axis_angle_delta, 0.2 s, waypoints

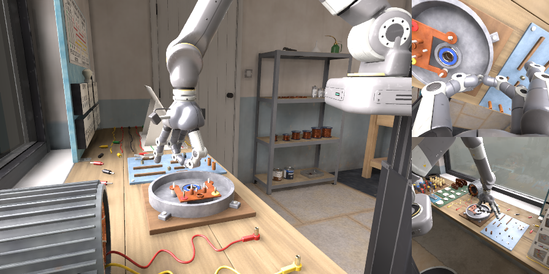R 546 164 59, 1 0 -100, 80 -61 0, 7, tips 0 -17 158, 30 101 173, 0 14 160, -30 101 174. Base. Camera 339 792 286, 23 -95 -22, -97 -23 0

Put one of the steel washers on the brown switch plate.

position: -0.2 5.2 0.0; rotation: 0.00 0.03 1.00 20.2; gripper: 0.0; thumb: 0.0 0.2 -0.1; index: 0.0 0.0 0.0; middle: 0.0 -0.4 -0.2; ring: 0.0 0.0 0.0
base: 0.0 0.0 0.0
